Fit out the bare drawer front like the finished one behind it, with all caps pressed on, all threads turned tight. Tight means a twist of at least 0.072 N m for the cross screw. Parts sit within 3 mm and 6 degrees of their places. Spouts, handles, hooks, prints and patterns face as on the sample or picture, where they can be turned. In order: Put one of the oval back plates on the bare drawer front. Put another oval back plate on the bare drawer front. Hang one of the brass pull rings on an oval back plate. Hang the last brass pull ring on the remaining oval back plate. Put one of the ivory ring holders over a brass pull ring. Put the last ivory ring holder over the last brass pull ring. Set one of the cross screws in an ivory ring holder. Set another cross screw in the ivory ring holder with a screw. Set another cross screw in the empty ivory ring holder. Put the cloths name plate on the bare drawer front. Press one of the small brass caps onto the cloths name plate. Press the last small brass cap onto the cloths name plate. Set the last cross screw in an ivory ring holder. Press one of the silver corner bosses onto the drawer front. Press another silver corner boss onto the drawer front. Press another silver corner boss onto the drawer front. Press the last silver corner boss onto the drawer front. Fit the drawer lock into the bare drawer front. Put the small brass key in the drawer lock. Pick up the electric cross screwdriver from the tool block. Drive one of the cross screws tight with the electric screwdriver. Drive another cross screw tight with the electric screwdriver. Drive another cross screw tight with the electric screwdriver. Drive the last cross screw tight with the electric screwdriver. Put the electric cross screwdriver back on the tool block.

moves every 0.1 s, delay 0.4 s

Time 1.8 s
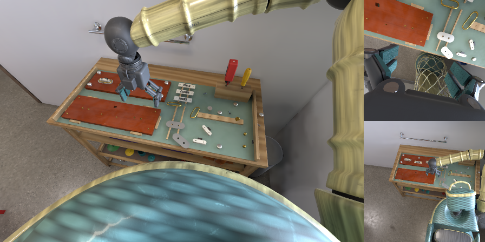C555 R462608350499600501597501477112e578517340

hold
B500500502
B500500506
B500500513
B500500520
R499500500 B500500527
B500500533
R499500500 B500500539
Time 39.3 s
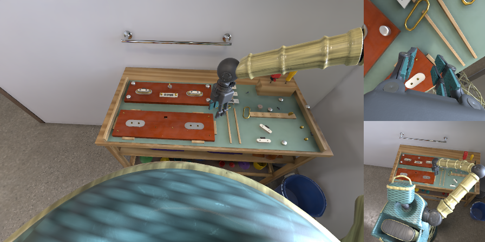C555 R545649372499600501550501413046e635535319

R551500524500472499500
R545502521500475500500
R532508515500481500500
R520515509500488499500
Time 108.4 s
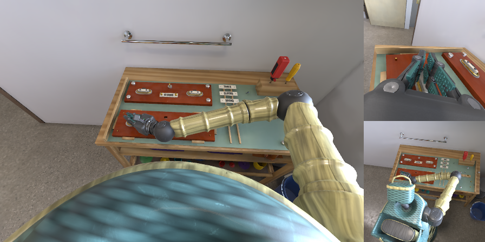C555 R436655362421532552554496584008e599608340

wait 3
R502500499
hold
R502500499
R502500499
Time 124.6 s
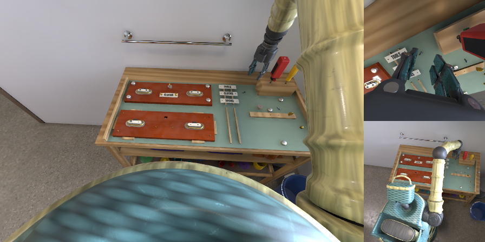C555 R599637423499600500567500425040e554508338

R501537499
R501527499
R500516500
R499509500
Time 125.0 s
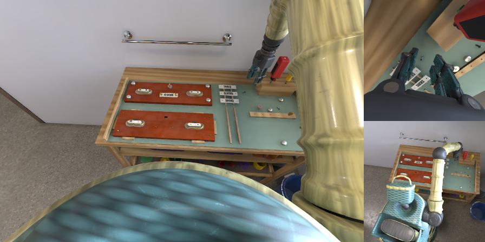C555 R600646423499600500538500407040e553515341

R499504500
R500501500
hold
hold
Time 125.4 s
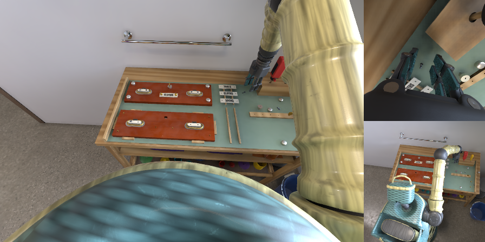C555 R600659423499600499536500407040e556523345

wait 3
R498501499501499500478
R497502498501498500500
R496502497500498500500
R496502497500498500500
R498504499
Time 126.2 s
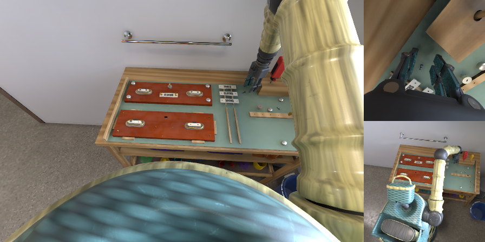C555 R600660423499600500536500407040e556523345

R500505501
R501506501
R500506501
R500505500
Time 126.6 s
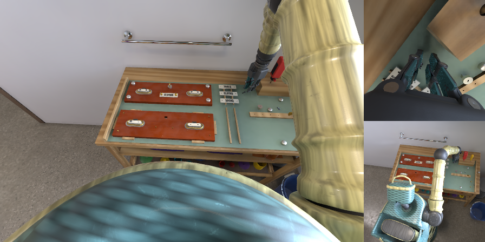C555 R599661422499600500539501408018e556523345

R500505500
R501505501
R500504501
R500503500
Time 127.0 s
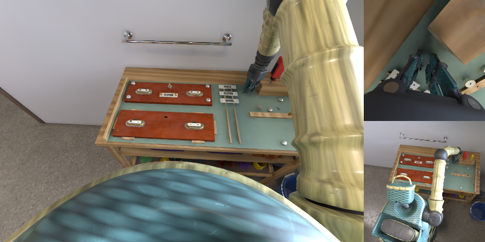C555 R599664422499600501539501408018e556525345

R500503500
R500503501
R500500500
hold
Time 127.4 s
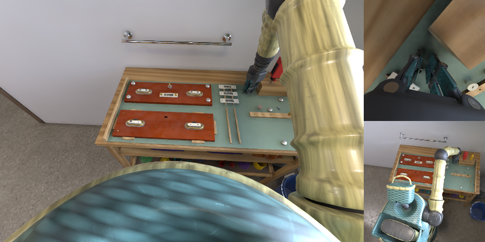C555 R599666423499600500539501408018e557526346

hold
hold
hold
hold
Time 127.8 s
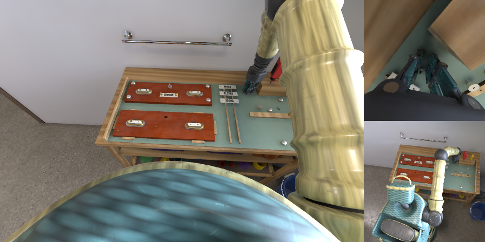C555 R599666423499600500539501408018e557527346

R500500500500500500482
hold
hold
hold
R499499500
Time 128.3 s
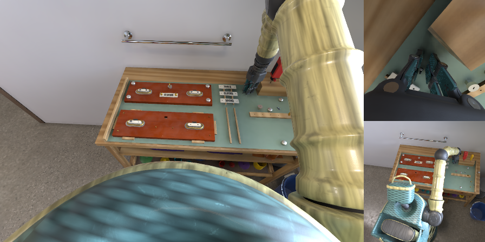C555 R599666423499600500539501408018e557527346

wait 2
R500499500
R500492500
R500481500500499500500
R498465499
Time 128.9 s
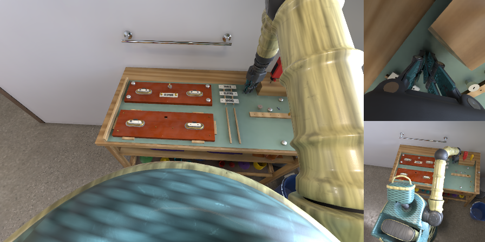C555 R599666423499600500539501408008e557527346

R495454498499497501500
R487452495498492502500
R478459491496486504500
R467474487494478506500
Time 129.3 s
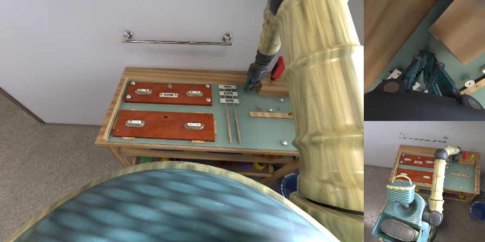C555 R599661423499600501540501408008e556524345

R459488485494472508500
R454498482494469510500e502491495
R452500481494468511500
R451500481495468512500
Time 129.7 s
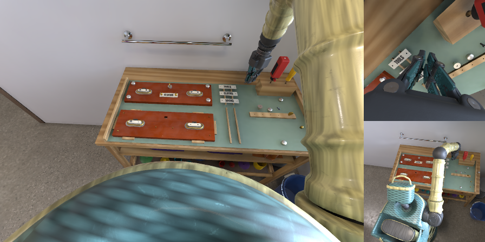C555 R592642420495600497554500416008e554510339

R451500481496468514500
R451501480496468516500
R451501481497469516500
R451501481499470517500
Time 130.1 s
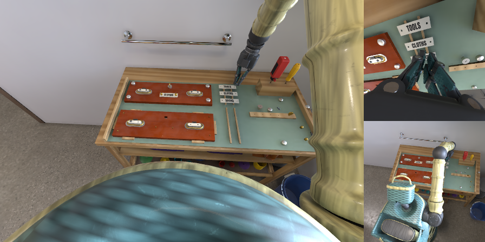C555 R572640412486598484586504449008e554505336

R451500481500470518500
R451500480500470519500
R451501481501471520500e516511505
R451501481501472522500e517514506
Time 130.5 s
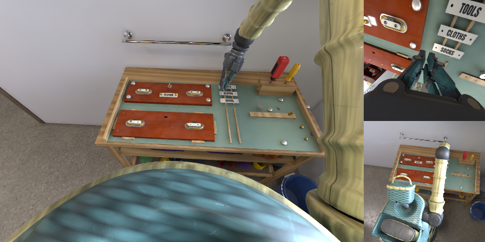C555 R548640403474592470596526498008e560503335

R451500481502473522500
R451500481503474523500
R451500481504475524500
R451500481505476525500
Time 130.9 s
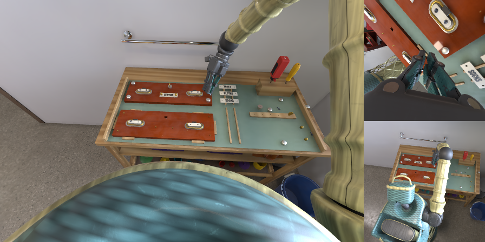C555 R530640396466585460581548534008e565505336

R451500481505476526500
R451500481506477526500
R451500481507479527500
R451500481507480528500
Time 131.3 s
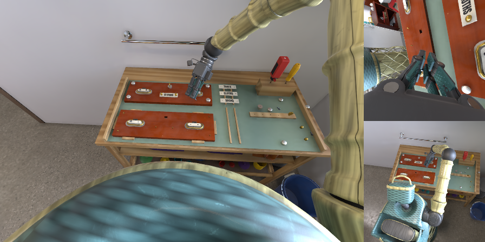C555 R509640388457574448542567562008e572513339

R451500480507481528500e505539512
R451500481508483529500e503539511
R451500481509484530500
R451500481509485530500
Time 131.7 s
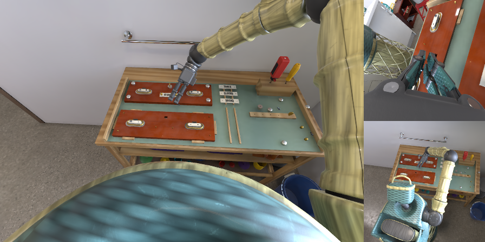C555 R488639379450562439492566574008e577526344

R452500482509486530500
R455500483509488529500
R460502484508490526500
R470509488506494519500
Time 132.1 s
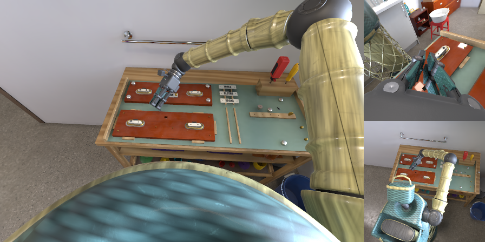C555 R467639371444548432447543573008e578543349

R480516492504497513500
R491517496502499507500
R497515499
R499510500500500500500
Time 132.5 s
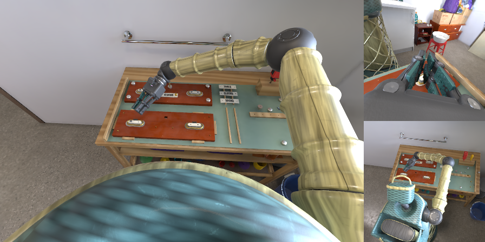C555 R449640364441534427424508565008e575562352

R499505499
R500502500
hold
hold
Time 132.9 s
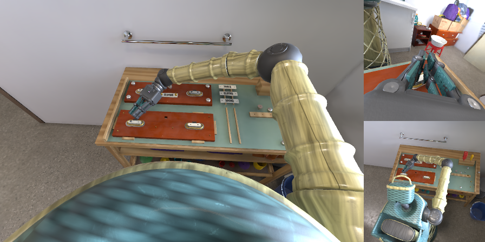C555 R445647363439530426423500563008e573573353

hold
hold
hold
hold
R500501500
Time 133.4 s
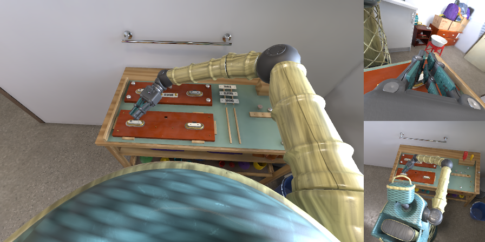C555 R445647363440530426423500563008e572574353

R501502500501499501500
R502504500
R501505500
R500505500
R500505500
R500506500
R500506499
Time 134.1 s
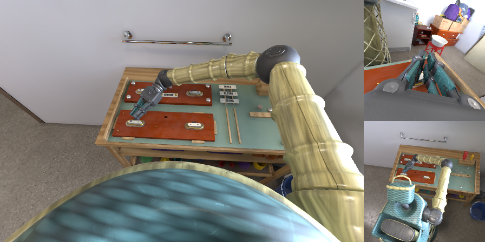C555 R445648363440530426422498563008e572575353

R500505499
R500504500
R500505500
R500505500
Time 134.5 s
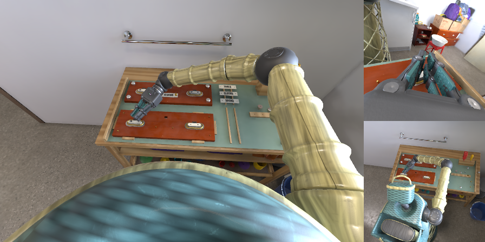C555 R446651363440530426422499563008e572576353

R500505500
hold
R500502500
hold
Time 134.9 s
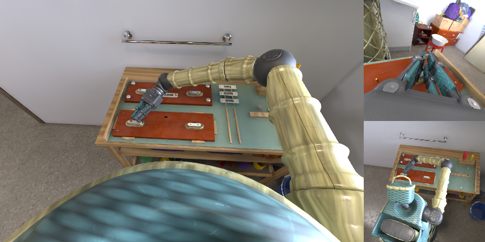C555 R446653363440530426422499563008e571578353

hold
hold
R501500500
hold
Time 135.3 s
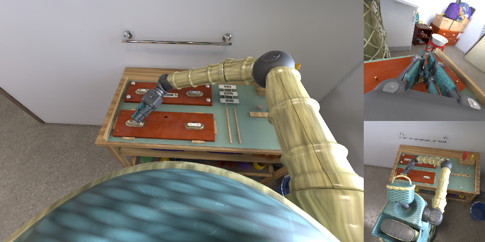C555 R446655363440530426422499563008e571579353

R501500501
hold
hold
hold
hold
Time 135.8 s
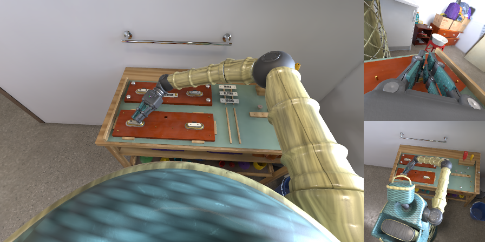C555 R446655363440530426422498563008e571579353

hold
hold
hold
hold
